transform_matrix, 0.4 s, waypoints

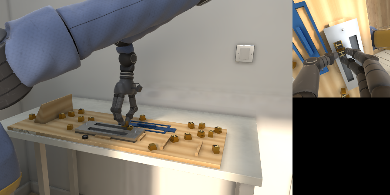R 666 -178 69, -18 -3 -98, -94 28 17, 9, tips 0 -19 176, 15 19 178, -15 7 177. Base. Camera -232 -723 447, 87 42 -26, 44 -90 1
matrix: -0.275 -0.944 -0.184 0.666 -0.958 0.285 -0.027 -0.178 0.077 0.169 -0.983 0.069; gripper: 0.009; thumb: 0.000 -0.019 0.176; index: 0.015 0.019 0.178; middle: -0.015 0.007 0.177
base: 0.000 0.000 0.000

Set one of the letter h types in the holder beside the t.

matrix: -0.274 -0.944 -0.185 0.667 -0.959 0.283 -0.028 -0.180 0.079 0.169 -0.982 0.062; gripper: 0.000; thumb: 0.000 -0.015 0.175; index: 0.015 0.014 0.176
